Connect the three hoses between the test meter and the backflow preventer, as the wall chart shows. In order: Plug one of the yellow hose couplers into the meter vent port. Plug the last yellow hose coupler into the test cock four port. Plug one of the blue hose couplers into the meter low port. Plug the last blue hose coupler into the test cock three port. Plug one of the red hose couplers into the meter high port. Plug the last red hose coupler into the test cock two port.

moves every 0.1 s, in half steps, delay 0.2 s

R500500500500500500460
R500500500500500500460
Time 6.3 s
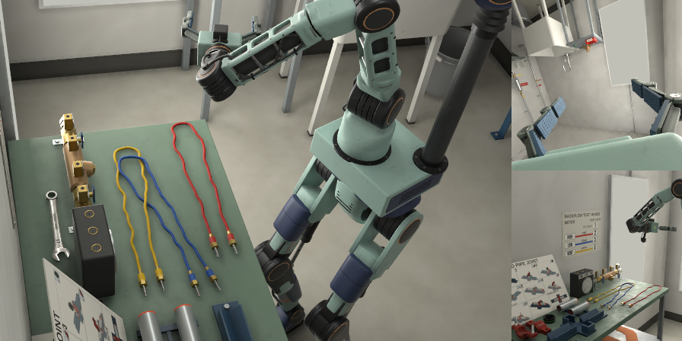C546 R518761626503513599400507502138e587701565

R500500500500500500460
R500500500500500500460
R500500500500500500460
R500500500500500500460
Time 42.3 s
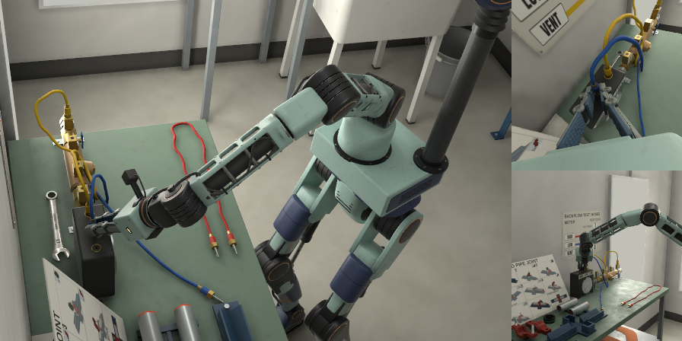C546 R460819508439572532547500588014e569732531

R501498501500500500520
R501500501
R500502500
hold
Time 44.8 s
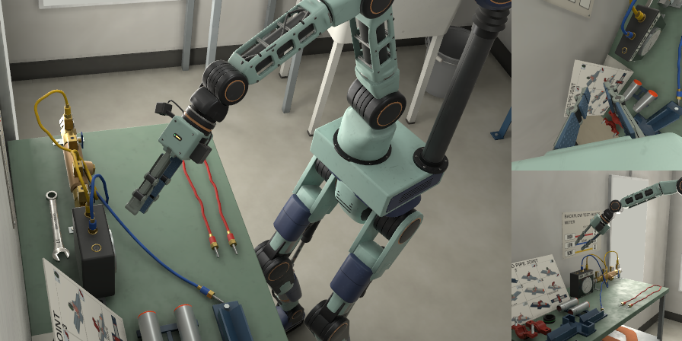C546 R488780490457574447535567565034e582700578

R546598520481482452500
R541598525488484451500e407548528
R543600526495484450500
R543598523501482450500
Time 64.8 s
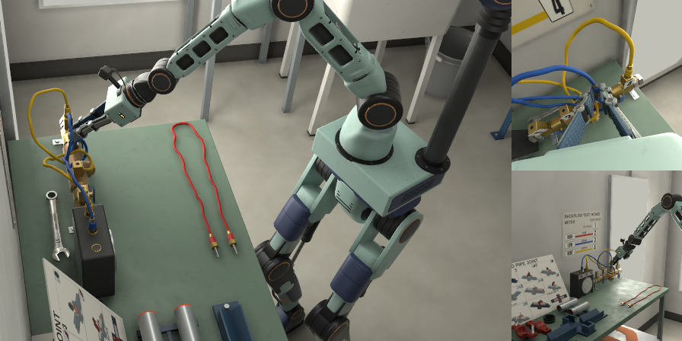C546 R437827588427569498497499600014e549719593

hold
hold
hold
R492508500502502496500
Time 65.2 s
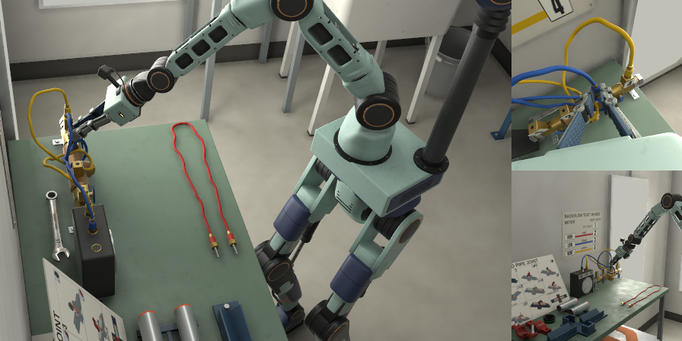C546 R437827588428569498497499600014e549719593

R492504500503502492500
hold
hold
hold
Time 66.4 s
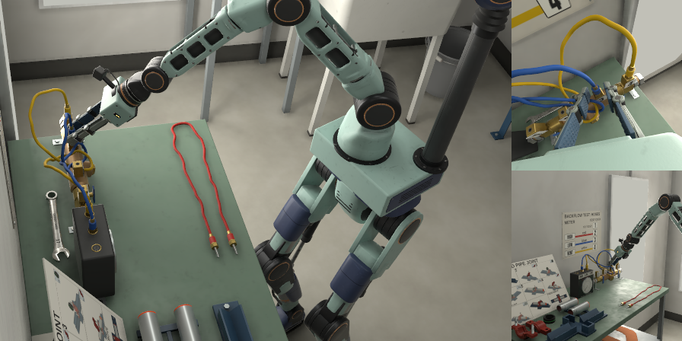C546 R435828588431572499497499600034e549719590

R530484503497502500500
R559470500492502500497
R579476474479504498500
R579496444468506494500
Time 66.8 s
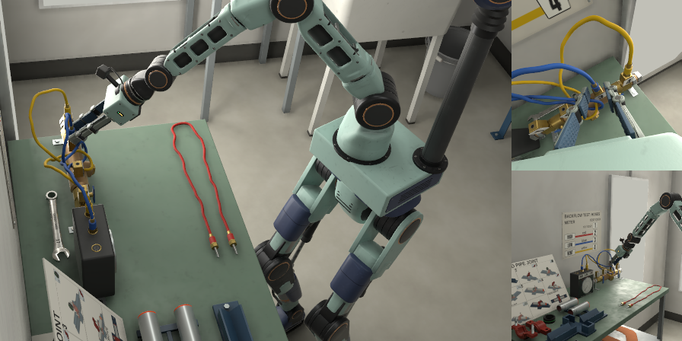C546 R442825588431572498498501600033e554715593

R578518426461508490500
R576528423457508488500
R576536423455510487500
R577540430457510485500
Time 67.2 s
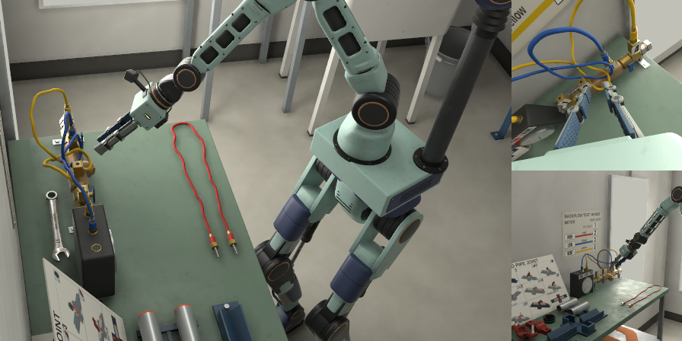C546 R459827574434573482505528596031e560711605

R581544434457508482500
R585546444457508477500
R590544450455510471500
R595538456455512465500
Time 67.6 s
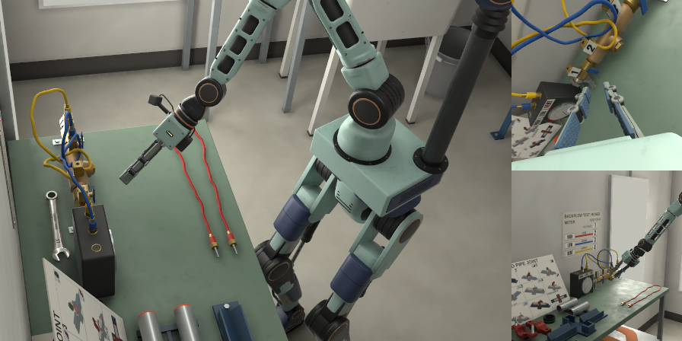C546 R477837560442573464517554582031e558718623

R595526465457512458500
R595516470458512451500
R589506479461512446500
R586498484467512443500
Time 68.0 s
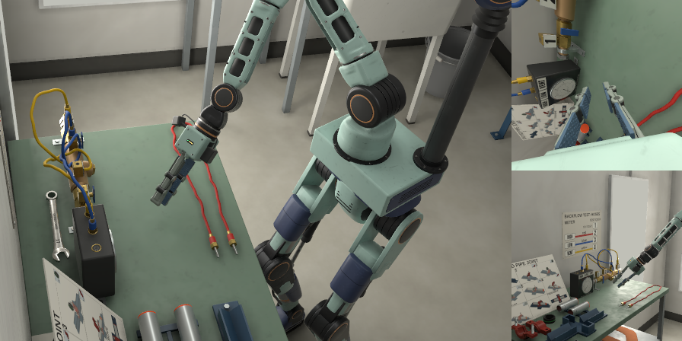C546 R497842552459573446543568559031e560728640

R583494487473512441500
R580492489477512440500
R577490489483512437500
R577492489489512434500
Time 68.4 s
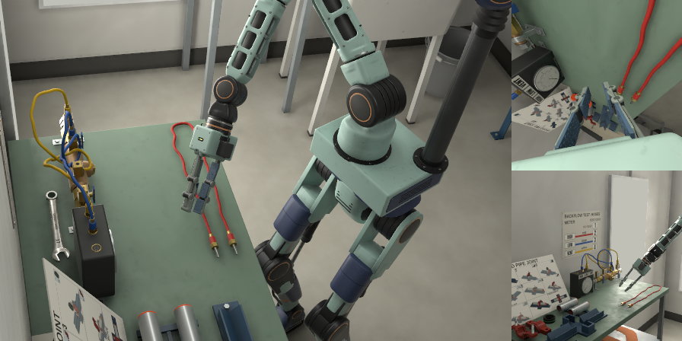C546 R516841549485573433575553540031e564727642

R570496490496510439500
R560502494501508445500
R538516497505506455500
R517530498507504466500
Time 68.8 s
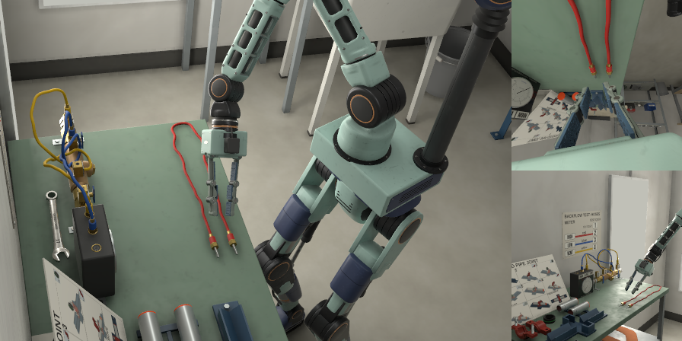C546 R531840547511570430594515531031e561721631

R506524500505502482500
hold
R501500501500500500500
hold
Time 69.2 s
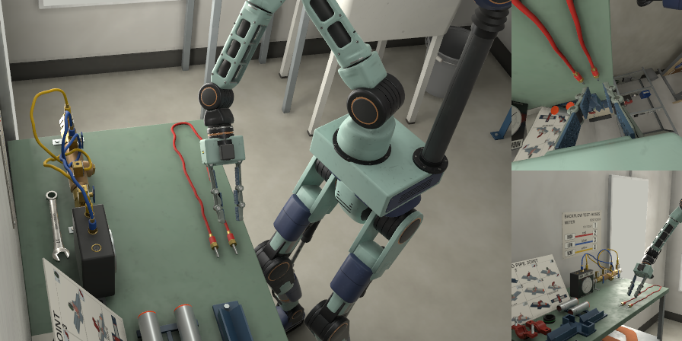C546 R533844547521570431596500529031e555723627

R499504499
R503522492
R508542488500498500500
R508552488
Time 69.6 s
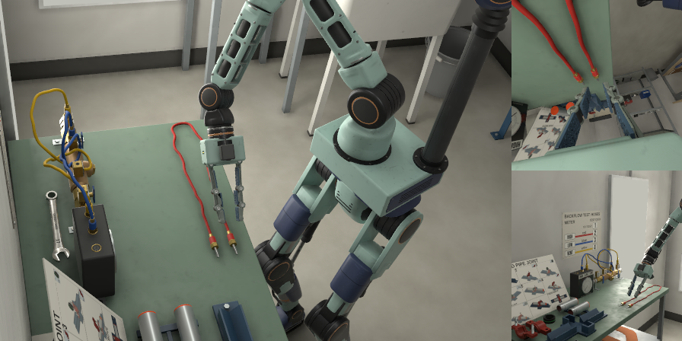C546 R533846546521570431596500529031e554725627

R506550489500498500500
R505540493
R501530499
R499516501501500501500
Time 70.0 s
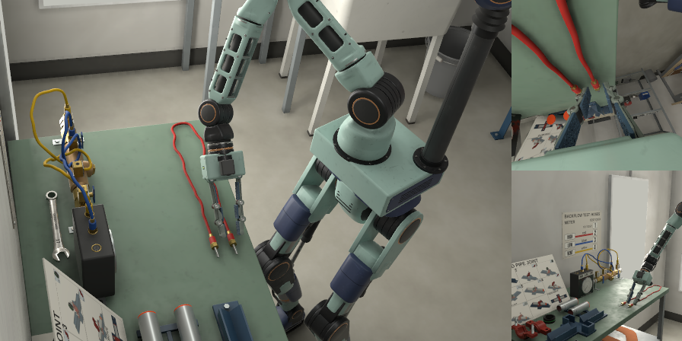C546 R535856544522569431595499530031e547734628

R499510501501500501469
hold
hold
hold
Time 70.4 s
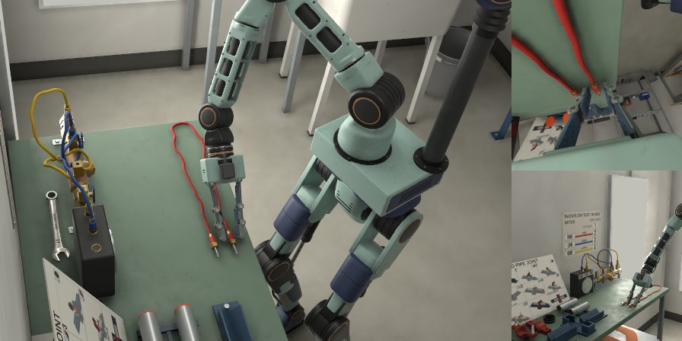C546 R535857544522569431595500530022e546735629

hold
hold
hold
hold
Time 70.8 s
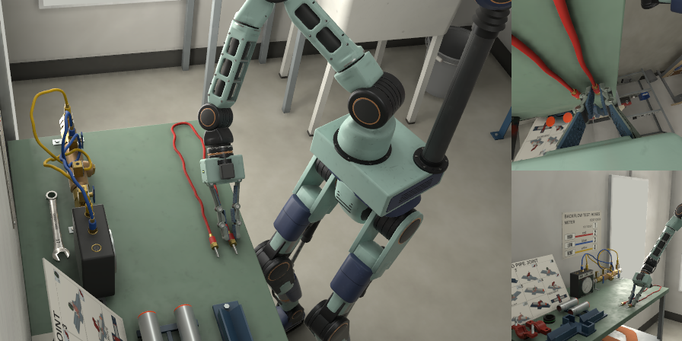C546 R535857544522569431595500530014e546735629

R486472499500500506500
R469436496498502510500
R453414478497500508500
R441418459
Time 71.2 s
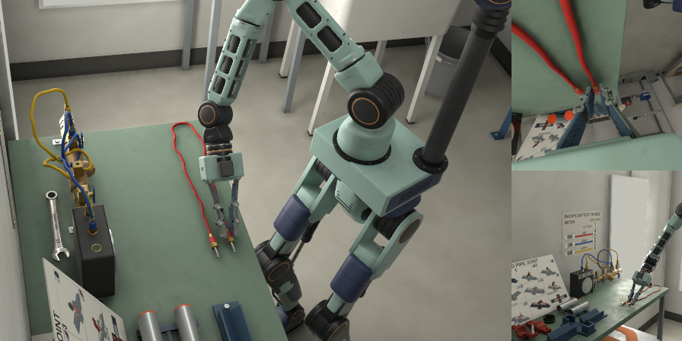C546 R531851543519569430595504530014e550730628

R433428447
R430434442e492484456
R429438437499502499500
R429440437500502497500
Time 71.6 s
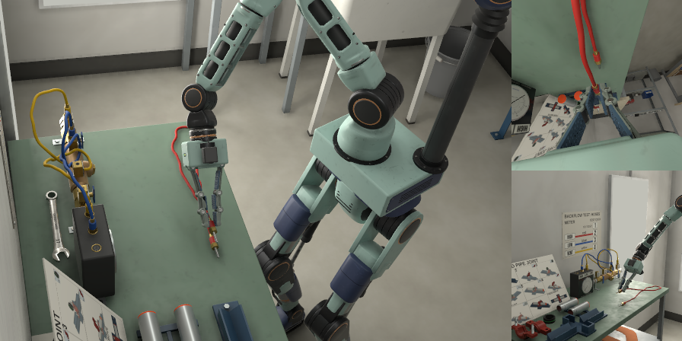C546 R518835533519569430595505531014e551722618

R429440437500500497500
R431440439
R429440440499500499500
R432438437
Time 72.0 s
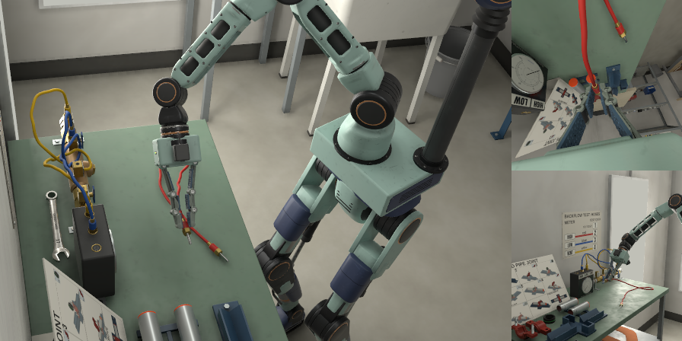C546 R502822520520569431595503531014e547722606

R436434436498502507500
R442430437498504515500e499498466
R449422438499504523500e510486469
R456420437499502531500
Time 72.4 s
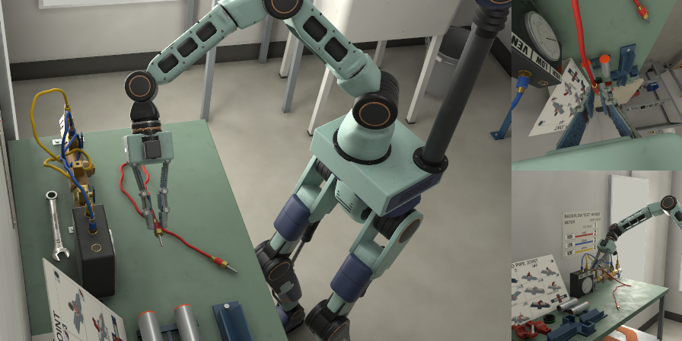C546 R488807506517569430595507530014e544724597

R463416436501504540500
R467414438503504548500
R473420446509504557500
R474436456516504562500
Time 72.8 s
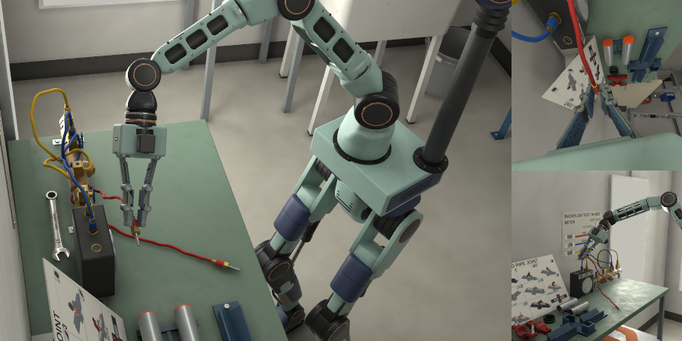C546 R479789492496572431590533529014e552716589

R477460472526502561500
R478484485534502558500
R479508500540502553500
R481526512547502546500
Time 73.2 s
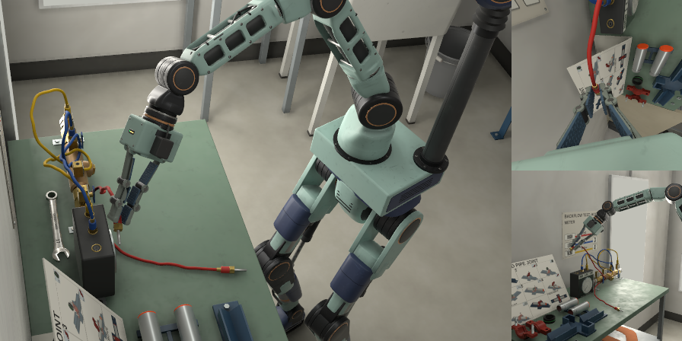C546 R474780485463574444569563537014e566707578

R482536519555502539500
R482538522559500535500
R482540525562500527500e516526417
R482540527566502519500e498538421
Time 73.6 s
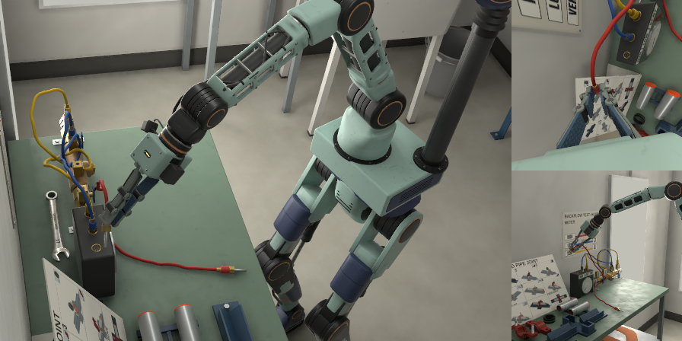C546 R470786488440575472549562561014e575706561

R480542529569502510500
R480542526568502503500
R483546523564502496500
R489548521554502491500
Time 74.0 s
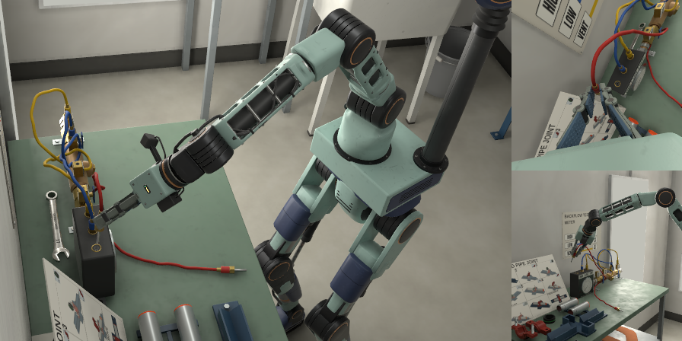C546 R466794493434575509545530584014e573717545

R494550514537502490500
R498550507523500493500
R500532503510500496500
R501512501
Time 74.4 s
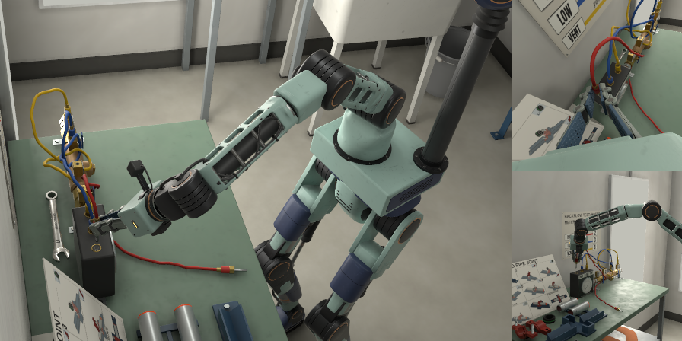C546 R464805496439573532547501588014e566731534

hold
hold
hold
hold
